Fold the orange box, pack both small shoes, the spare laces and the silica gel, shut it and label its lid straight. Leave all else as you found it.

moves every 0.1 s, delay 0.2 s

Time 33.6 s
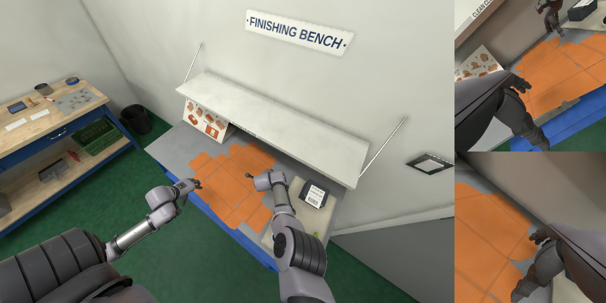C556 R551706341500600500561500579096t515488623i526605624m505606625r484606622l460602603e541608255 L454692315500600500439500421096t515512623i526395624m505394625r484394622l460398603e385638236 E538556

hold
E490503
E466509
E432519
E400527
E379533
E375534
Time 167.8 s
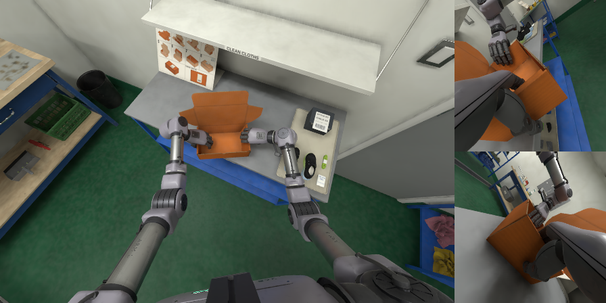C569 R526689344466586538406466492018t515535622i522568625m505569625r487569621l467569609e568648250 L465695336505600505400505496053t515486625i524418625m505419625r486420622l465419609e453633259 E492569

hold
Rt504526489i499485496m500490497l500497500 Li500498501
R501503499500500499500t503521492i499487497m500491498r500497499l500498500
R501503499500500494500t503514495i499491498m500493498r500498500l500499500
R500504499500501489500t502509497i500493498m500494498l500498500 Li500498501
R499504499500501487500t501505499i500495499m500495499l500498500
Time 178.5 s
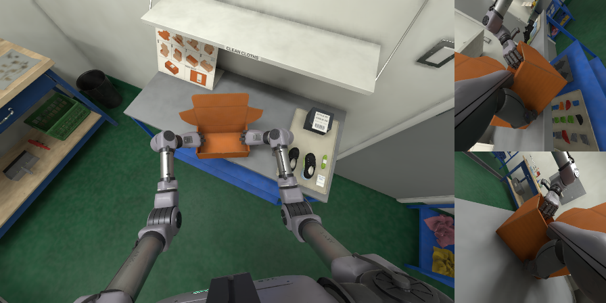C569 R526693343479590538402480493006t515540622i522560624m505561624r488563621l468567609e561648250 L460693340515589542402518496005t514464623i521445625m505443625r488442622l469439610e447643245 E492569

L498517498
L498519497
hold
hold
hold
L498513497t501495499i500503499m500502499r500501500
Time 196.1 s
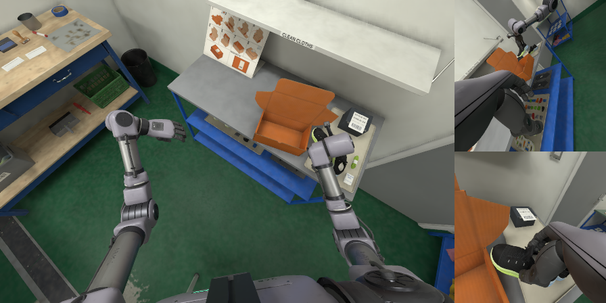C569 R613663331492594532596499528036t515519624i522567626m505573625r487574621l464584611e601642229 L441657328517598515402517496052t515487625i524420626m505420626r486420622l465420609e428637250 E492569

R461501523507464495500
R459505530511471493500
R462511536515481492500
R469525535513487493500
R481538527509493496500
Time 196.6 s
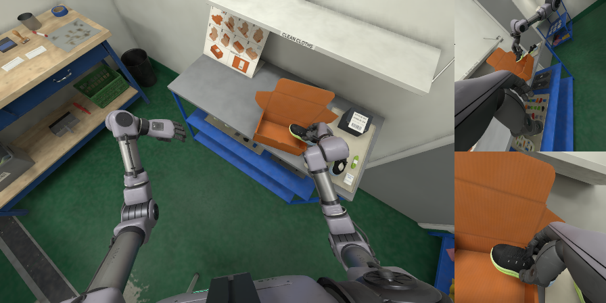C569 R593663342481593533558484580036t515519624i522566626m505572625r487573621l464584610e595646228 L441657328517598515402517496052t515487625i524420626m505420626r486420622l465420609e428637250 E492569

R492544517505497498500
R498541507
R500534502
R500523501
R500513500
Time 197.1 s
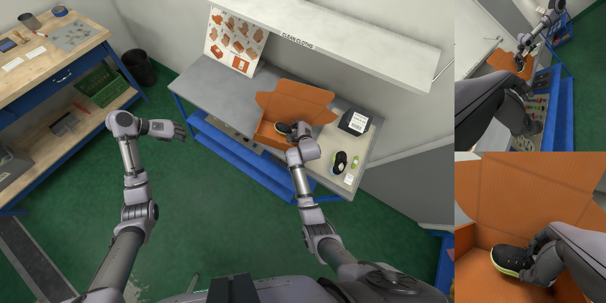C569 R583681355483589543545468583036t515519624i522566626m505572625r487573621l464584610e579651232 L441657328516598515402517496052t515487625i524420626m505420626r486420622l465420609e428637250 E492569

hold
hold
hold
Rt501510499i500494499m500497499l500502500
R499500499t500499500i500499500m500499500r500499500l500500501
R499500498i500501500m500501500r500501500l500501500
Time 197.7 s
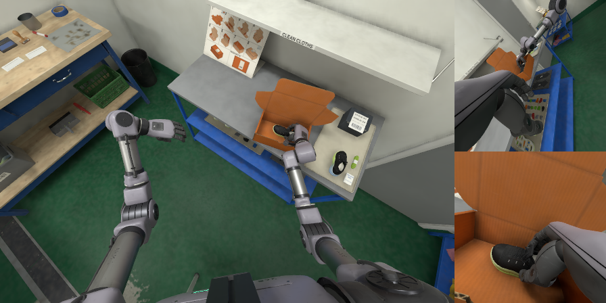C569 R583687355483588543545468583036t515519624i522566626m505572625r487573621l464584610e577651232 L441657328517598515402517496052t515487625i524420626m505420626r486420622l465420609e428637250 E492569

R499499497
R499493497t500500499i500501500m500501500r500502500
R499484497t500499500i500501500m500501500r500502500l500502499
R499473496t500496500i500505500m500505500r500505500l499504499
R500466494500501500500t500493500i501511499m500508499r499508500l498509497
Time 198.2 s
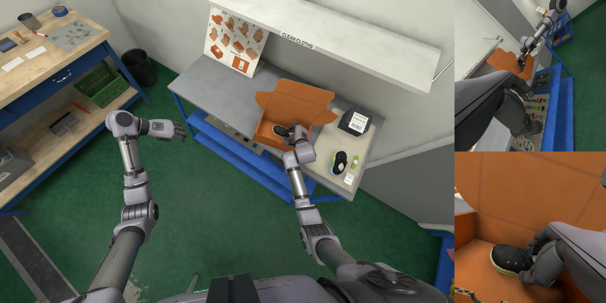C569 R583686354483588543546468583040t515517624i522568626m505574626r487575622l464585610e577651231 L441657328517598515402517496052t515487625i524420626m505420626r486420622l465420609e428637250 E492569

R510461487497507502500t500491500i501515499m500510499r499510500l498511496
R523462480492515504500t500492500i501513500m500508500r499509500l498509496
R538474474488523505500r500505500
R550487470485530507500t501499500r500501500l500502499
R556494467485535508500l500501500
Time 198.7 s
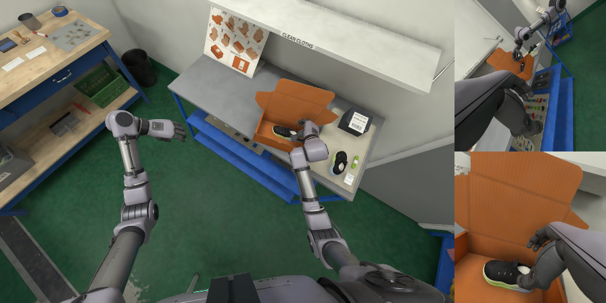C569 R588668348485590540556474579061t514508624i524583625m505584625r486586622l461597606e584650229 L441657328517597515402517496052t515487625i524420626m505420626r486420622l465420609e428637250 E492569

R556498467488536507500t500501500
R554504466493540506500t500501500l500499500
R551510467498542505500l500498501
R548514467502543503500
R545514469503541502500l500498501
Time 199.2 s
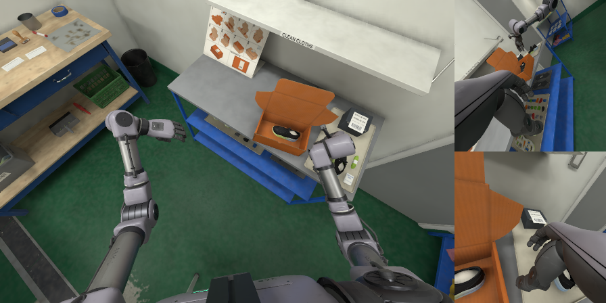C569 R616665330493596528595498532065t515507624i524586626m505586625r486587622l461597606e604641229 L441657328517597515402517496052t515487625i524420626m505420626r486420622l465420609e428637250 E492569

R539513473503536502500l501498501
R534511478503531501500l501498501
R526509482502525501500l501498501
R519506487501518500500l501497501
R511503493500510500500
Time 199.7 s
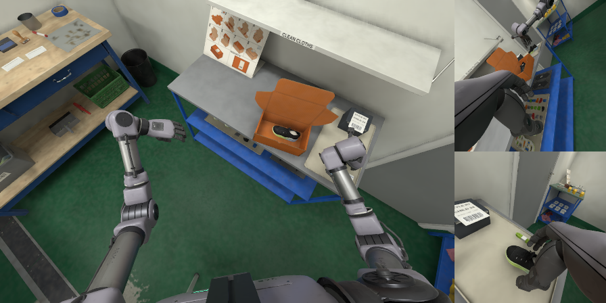C569 R641672313510594532590505458064t515507624i524586626m505586625r486587622l462594607e615633227 L441657328517597515402517496052t515487625i524420626m505420626r486420622l465420609e428637250 E492569

R503501498l500498501
Rl500498501
hold
R500502500l501497501
R500510500
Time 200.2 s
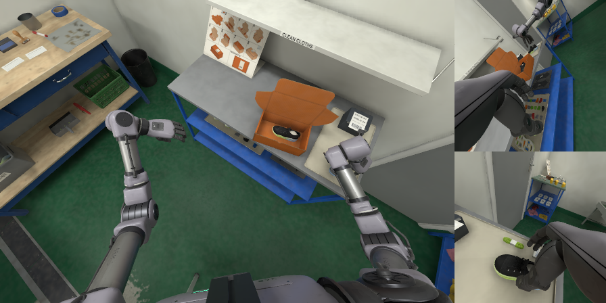C569 R645673311514594531584505447064t515507624i524586626m505586625r486587622l463590609e616632227 L441657328516598515402517496052t515487625i524420626m505420626r486420622l465420609e428637250 E492569

R500519500l500499500
R499526500
R500529500l500499500
R500525500
R500519500
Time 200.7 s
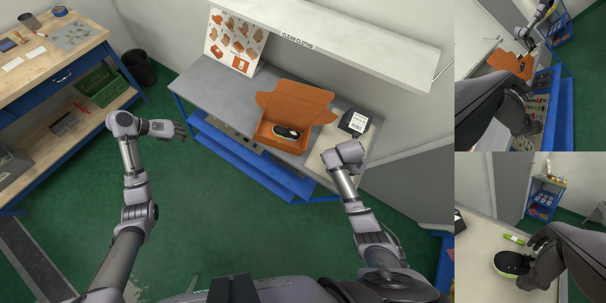C569 R645681311514594531584505447064t515507624i524586626m505586625r486587622l463588609e611636228 L441657328516598515402517496052t515487625i524420626m505420626r486420622l465420609e428637250 E492569

R499510500
hold
hold
hold
hold
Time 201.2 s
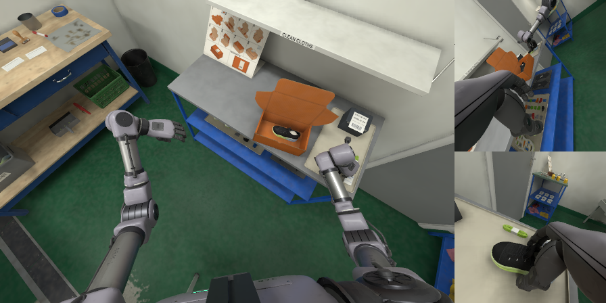C569 R645689311514594531585505447064t515507624i524586626m505586625r486587622l464587609e607639228 L441657328517598515402517496052t515487625i524420626m505420626r486420622l465420609e428637250 E492569

Rt500504500i500498500m500496500r500497500l501496500
Rt500506500i500497500m500495500r500495500l501495500
Ri500497500m500495500l501496500
Rt500505500i500496500m500495500r500495500l501496500
Rt500504500i500496500m500495500r500495500l501495500
Rt500504501i500496500m500495500r500495500
Rt500504501i500495500m500495500r500495500l501496500
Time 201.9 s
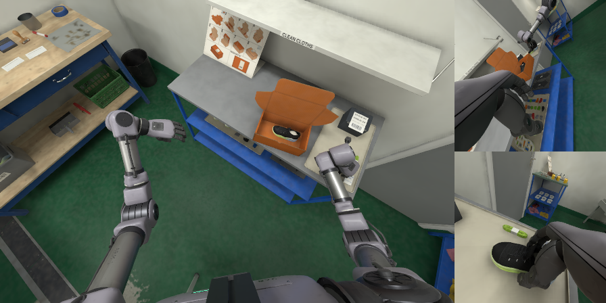C569 R645689311514594531584505447054t515513624i524583626m505581626r486582622l465581609e607639228 L441657328517598515402517496052t515487625i524420626m505420626r486420622l465420609e428637250 E492569

Rt500504500i499495500m500498500r500495500l501496500
Rt500499500i499494500m500500499r500495500l501496500
Ri499494499r500498500l501496500
Ri499493500r500501500l501495500
Rt500502499i500499499r500499500l501497500
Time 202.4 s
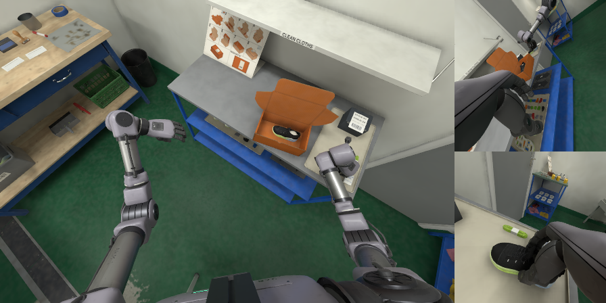C569 R645689311514594531584505447045t515516625i523575626m505577626r487575622l466574609e607639228 L441657328517598515402517496052t515487625i524420626m505420626r486420622l465420609e428637250 E492569

Rt500510498i500497499m500498500
R500500500
Rt500508499i500496499
Rt500508499i500495499m500498500r500498499l500499500
R500496500t500509499i500494499
